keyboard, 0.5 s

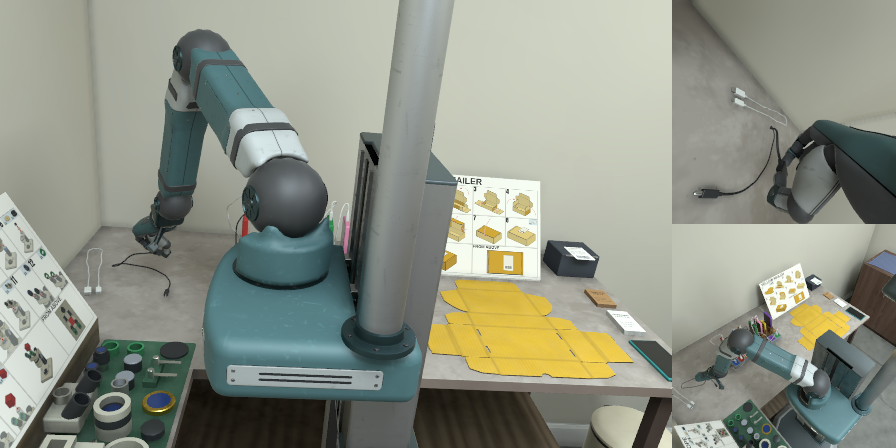R -382 612 1258, 15 90 42, -88 -7 47, 5, tips 18 33 107, 18 59 109, 6 45 63. Base. Camera 707, 4 37 93, 100 -10 0

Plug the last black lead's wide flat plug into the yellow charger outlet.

> d3 r15 s16 k5 e4 j2 x5 thumb -1 -3 2 index -1 3 2 middle 0 0 -1
